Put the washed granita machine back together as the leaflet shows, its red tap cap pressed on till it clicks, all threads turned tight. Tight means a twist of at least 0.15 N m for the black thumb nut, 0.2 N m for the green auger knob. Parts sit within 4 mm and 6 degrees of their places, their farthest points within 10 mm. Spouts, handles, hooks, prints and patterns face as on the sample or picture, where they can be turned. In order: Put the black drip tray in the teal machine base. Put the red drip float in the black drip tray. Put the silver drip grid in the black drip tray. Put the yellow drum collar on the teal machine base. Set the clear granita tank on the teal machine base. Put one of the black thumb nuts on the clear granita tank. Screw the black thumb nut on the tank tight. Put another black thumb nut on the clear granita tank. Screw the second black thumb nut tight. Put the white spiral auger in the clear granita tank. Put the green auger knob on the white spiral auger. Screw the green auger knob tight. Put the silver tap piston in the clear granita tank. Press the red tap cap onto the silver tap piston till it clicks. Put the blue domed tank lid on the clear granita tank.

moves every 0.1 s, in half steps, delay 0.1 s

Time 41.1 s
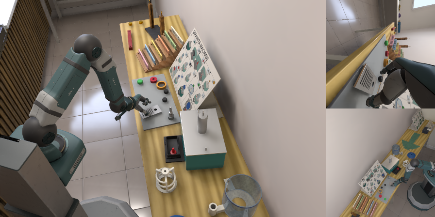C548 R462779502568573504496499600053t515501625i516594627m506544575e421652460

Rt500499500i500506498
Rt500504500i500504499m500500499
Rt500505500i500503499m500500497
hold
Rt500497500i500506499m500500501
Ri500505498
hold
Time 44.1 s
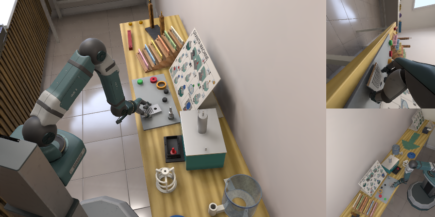C548 R462786502568573504496499600041t515516624i515601625m506544574e423658463

Rt500504500i500494502m500500497
hold
Rt500501500i500501499m500500501
Rt500496500i500504499
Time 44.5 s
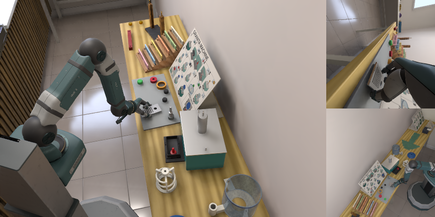C548 R462786502568573504496499600036t515519624i515596627m506544572e423658463

Rt500500499i500501500m500500501
Rt500505499i500496501m500500497
R500498500500502504500
R503498501501508513500t500501501i500500499m500500501
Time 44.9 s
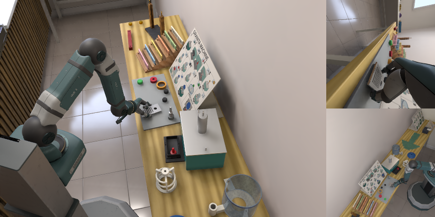C548 R462786502568574503496499600035t515520624i515595627m506544571e423658462

R505498502501516523500t500498500i500503499
R505496502503522532500t500502500i500498501m500500501
R505494502503528538500t500505499i500496501m500500497
R505496502506534539500
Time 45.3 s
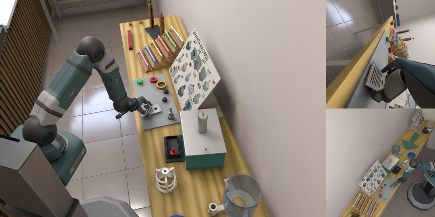C548 R462786502551586496511498599035t515520624i515596626m506544572e422654460

R507496501507536536500m500500497
R507496501509538535500m500500497
R507496501511538532500m500500497
R507498501513540529500t501503500m500500497
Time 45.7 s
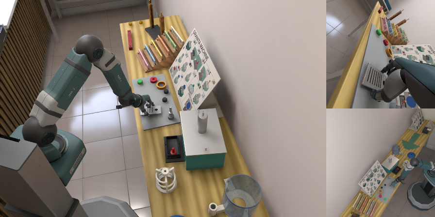C548 R462786502529595491535498594034t515521624i515596626m506544569e422651458

R506500499514540529500m500500497
R506498498516542528500
R505498496519542524500m500501498
R505500496520542522500
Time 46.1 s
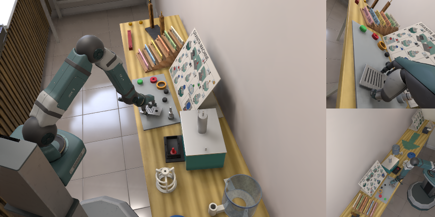C548 R463786502505600498564498577034t516521624i515595626m506544565e424651456

R504502494522542521500
R504500494524542520500
R504500494525542518500
R504502494527540517500
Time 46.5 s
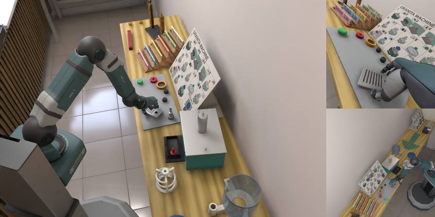C548 R463786502493599513582498557034t516521624i515595626m506545565e425651456

R501502493528538514500t499503500i500497501
R501502493529536512500
R500502496524526510500
R498502496514516507500
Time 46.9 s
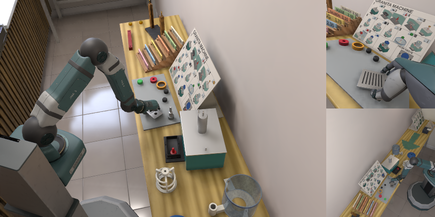C548 R463786502490593535594498533034t515521624i515596627m506545565e427653455

R499502498506508504500t501501500i500499500
Rt501499500i500501500
Rt501498500i500502500
R502500499
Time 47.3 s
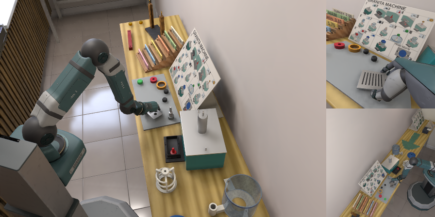C548 R463786502490591539596499528036t514520624i516597626m506545565e427654456

Ri499500500
hold
hold
hold
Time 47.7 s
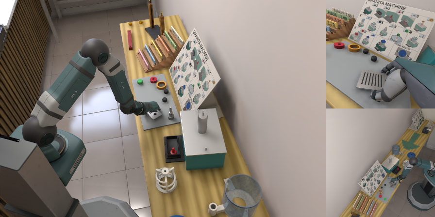C548 R463786502490591539596499528037t515519624i515597626m506545565e427654455

Rt500492500i500499500m500499503
Rt500486500i500497499m500499505
Rt500486500i500496499m500500506
Rm500500505
Ri500499500
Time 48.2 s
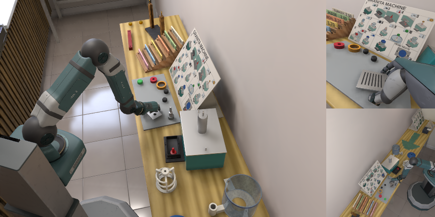C548 R463786502490591539596499528046t515508624i515594626m506544569e427654455

hold
Rt500505500i500495500m500500503
Ri500496500
hold
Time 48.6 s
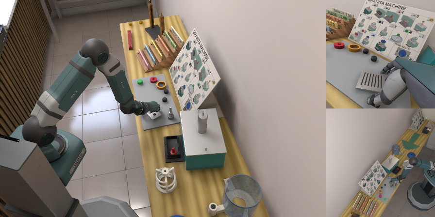C548 R463786502490591539596499528045t515508624i515590626m506544574e427654455

Rt500504500i500496500
Rt500504500
Rt500504500i500496500
Rt500504500i500496500
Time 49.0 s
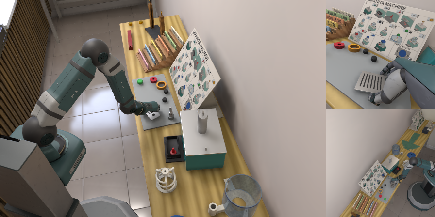C548 R463786502490591539596499528039t515511624i515587626m506544574e427654455

Ri500496500
Rt500501500i500498500
Rt501505500i501494500m500500497
R500498500t501508499i501492500
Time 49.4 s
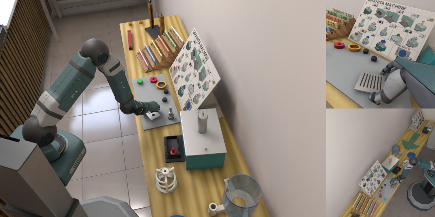C548 R463786502490591539596499528038t515512624i515585625m506544574e427654455

R500492500m500500497
R500484500t500510499i501491500m500500497
R500474500m500500497
R499470498i501490499m500500497
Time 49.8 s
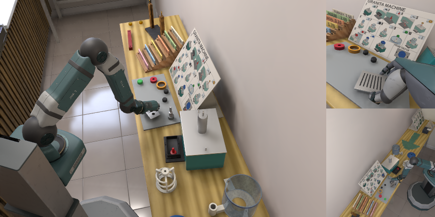C548 R463784502490591539596499528036t515514624i515584626m506544570e427652455

R500472500i500490499m500500497
R500480500
R500488500i500491500m500500497
hold
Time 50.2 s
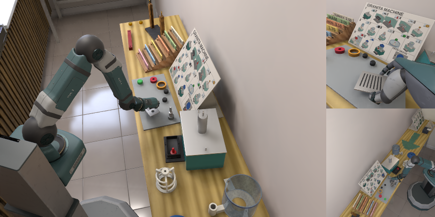C548 R463779502490591539596499528036t515513624i515584625m506544567e424648453

Rm500500497
hold
hold
R499490498m500501498
R501478493502502499500
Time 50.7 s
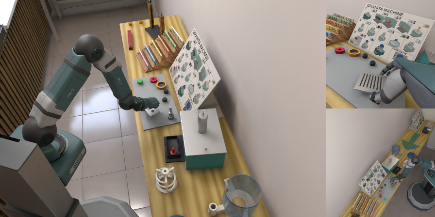C548 R463778501490591539596499528036t515513624i515584625m506544564e424647452

R511462474501506497500
R522452449499510498500
R534450422499516498500
R543458401499522498500
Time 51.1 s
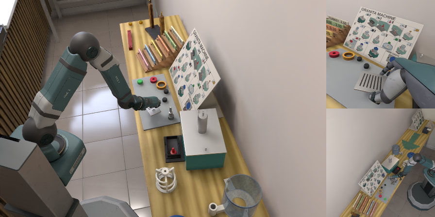C548 R466770494493591540597498523036t515513624i515584625m506545562e423642447

R548468388501526497500
R551478385500526496500
R550488383498526496500
R552496382498528496500
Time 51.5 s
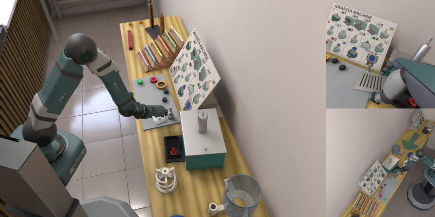C548 R476764473502591541600495506036t515513624i515584625m506545562e424635435

R550508383498528496500
R549518390498526496500
R538530410497520499500
R529538435499516498500
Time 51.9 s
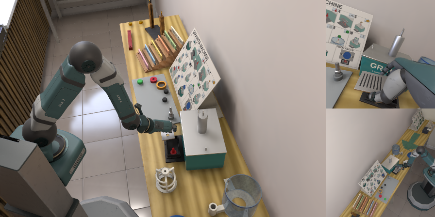C548 R486766450511591539599493487036t515513624i515584625m506545562e429635424

R517534462
R507524482499504498500
hold
R501504497
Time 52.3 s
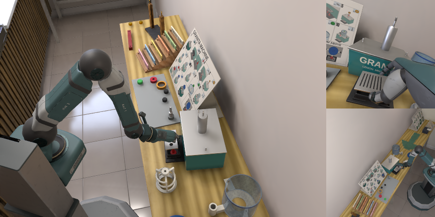C548 R489772444514591538598492482036t515513624i515584625m506545562e436641421

hold
hold
hold
R502506499
R506514499499500503500
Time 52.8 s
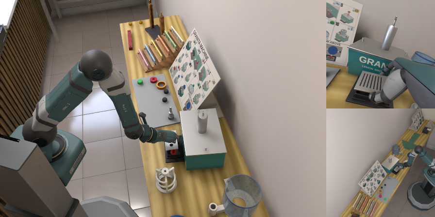C548 R489772444514591538598492482036t515513624i515584625m506545562e436641421

R508526499
R508532499499502503500
R504532498
R502526499
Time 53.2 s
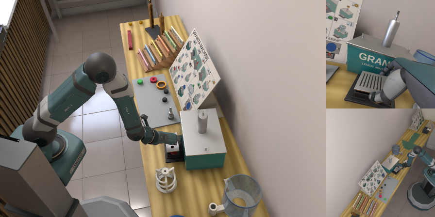C548 R490777444513592537598494481036t515513624i515584625m506545562e440645422

R500520500500500500500
R500510500t501507500i501493500
R500504500t500502500i500498500
Rt500499500i500501500
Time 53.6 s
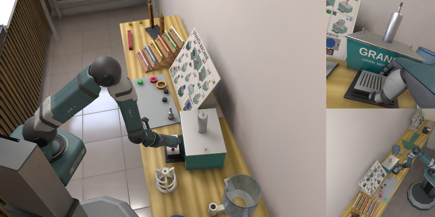C548 R490781444513592537598494481037t516513624i515584626m506545562e442649423

Rt500497500i500503500
Rt500496500i500503500
hold
Rt500496500i500501500m500499503
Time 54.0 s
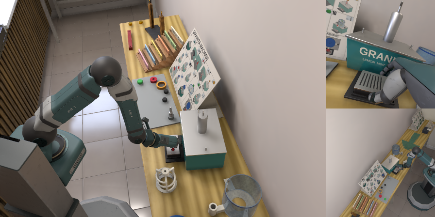C548 R490781444513592537598494481042t515510624i515587626m506545562e442649423

Ri500499500m500499506
Ri500499500
R498500501m500500506
R496500500m500500506
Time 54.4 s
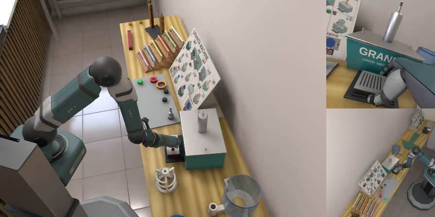C548 R490781444513592537598494481044t516507624i515587626m506544568e442649423

Rm500500505
Rm500500504
hold
hold
R500480500
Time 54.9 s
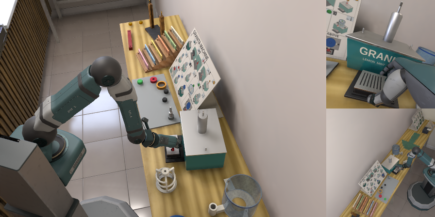C548 R490781444513592538598494481044t516507624i515587626m506544574e442649423

R500458500
R500432500
R500414500
R500404500
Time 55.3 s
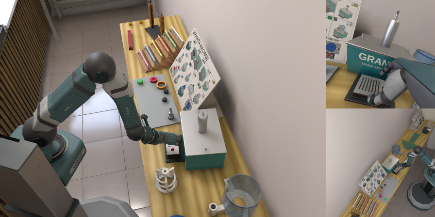C548 R490774444513592538598494481044t516507624i515587626m506544574e437642421

R498406501
R498422501
R501444502
R501472502
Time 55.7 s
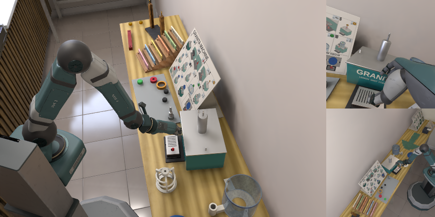C548 R490753443513592538598494481044t516507624i515587626m506544574e420627417

R500490500
hold
R500500500
hold
Rt500498500i501503500m500500504
Rt500492501i504509501m499505523
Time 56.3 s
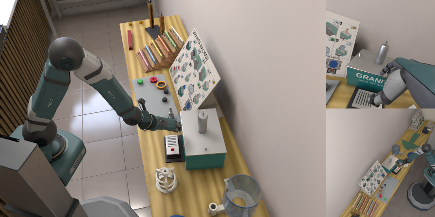C548 R490751443513592537598494481044t516507624i515587626m506544574e419626416

Rt500486500i506512500m499528544
Rt500484499i506512500m499551545
Rt500488498i505510498m499553529
Ri503507498m502539509
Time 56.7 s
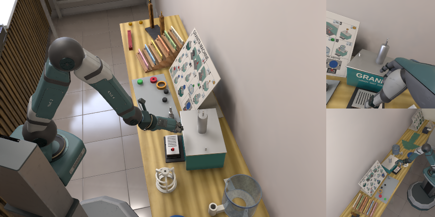C548 R490751444513592538598494481073t515494625i520598626m504565616e419626416

Ri502504499m502520500
hold
R501498502t500505501i501493501m501494499
R501490506t500511501i500485501m500488500
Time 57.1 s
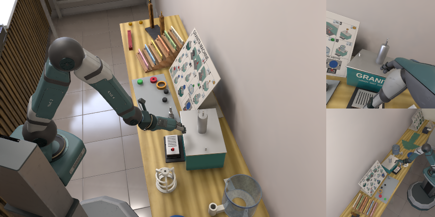C548 R490751444513592538598494481096t516488623i524606624m506606625e419626416

R498482516502498499500t500516501m500487500
R494478546503492501500t500507501i500498500m500499500
R491482580504486500500t500506500i500499500m500497500
R490492609505482502500t499503500i500496500m500495500
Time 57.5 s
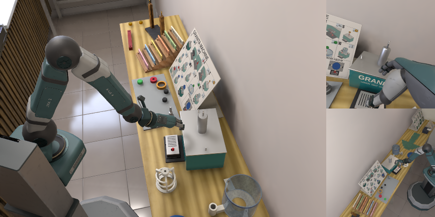C548 R489748448512591539598494484077t516501625i524592625m506593625e416625417

R488504625507480501500i500497500m500497500
R485514634507480501500t500507500i500496500m500496500
R483518638509480501500t500501500i500499500
R483524640510482502500t500496500i500503500m500502500
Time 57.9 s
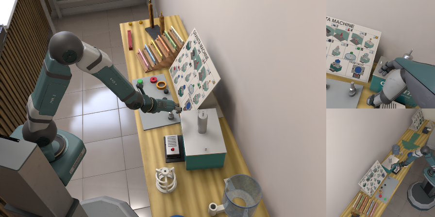C548 R487748472505590544600496497071t515505625i524590625m506591625e417627426

R483528638510482502500t500486500i500510501m500511501
R483530638508482503500t500483498i500512500m500516500
R484534635508484503500t500498500i500500499m500496500
R485536633510486502500t500510499i500491499m500491499
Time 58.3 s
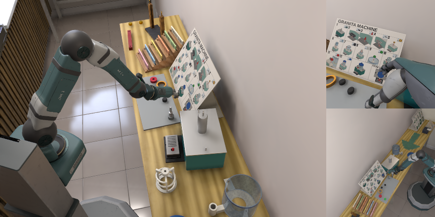C548 R483754503496587549599498511093t515493624i524600626m506601626e421638443

R486540630510488502500t500512500i500490499
R484542626510488502500t500505500i500501500m500501500
R484546622508490503500t500509500i500497500m500497500
R486550615508492503500t500501500i500498500m500498500
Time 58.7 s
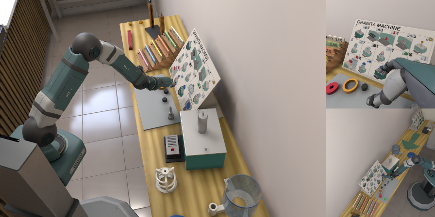C548 R480761526491584553598499519072t515504624i524590625m506591625e423647454

R488552605507492501500
R490552585507494501500
R494548561
R497538534504498500500
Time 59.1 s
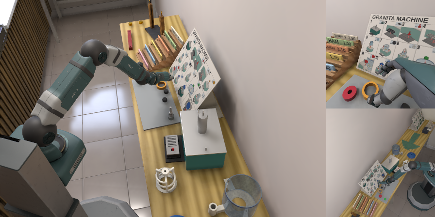C548 R478772548486582556597500525069t515505624i524589625m506589625e423662465

R500524515
R502512504
hold
hold
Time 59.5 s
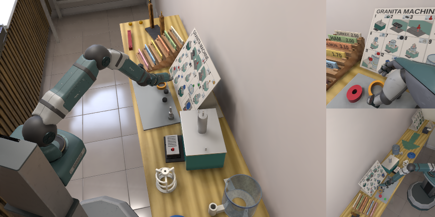C548 R477777552485581557597500525069t515505624i524589625m506589625e424669468

hold
hold
R500512500
R502524499
R502534499
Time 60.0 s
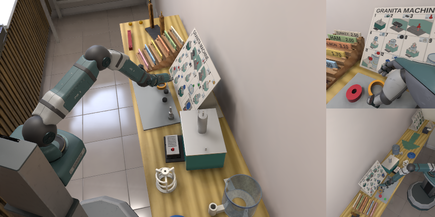C548 R477779552485581557597500525069t515505624i524589625m506589625e424669468

R502534499
R500526500
R500516500
hold
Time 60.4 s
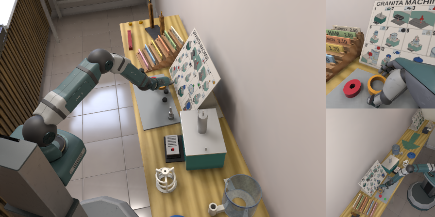C548 R478785552485581557597500525069t515505624i524589625m506589625e425675470

hold
hold
Rt500505500i500495500m500495500
hold
Rt500505500i500495500m500495500
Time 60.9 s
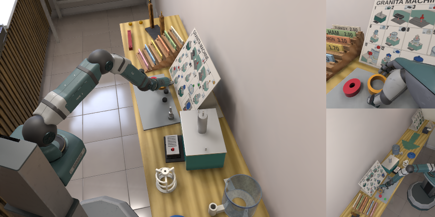C548 R478785552486581557597500525065t515507624i524586625m506588625e425675470

Rt500505500i500495500m500501500
Rt500505500i500495500m500501500
Ri500495500
Rt500499500i501500500
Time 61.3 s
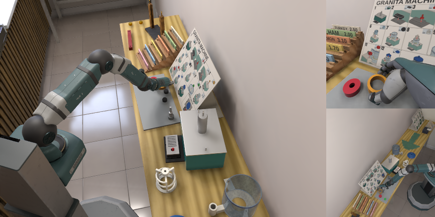C548 R478785552486581557597500525057t515512624i524581625m506588625e425675470

Rt500504500i500498500m500497500
Rt501510500i500496500m500495500
Rt501514499i499494500m500493500
Ri499493499m500493499
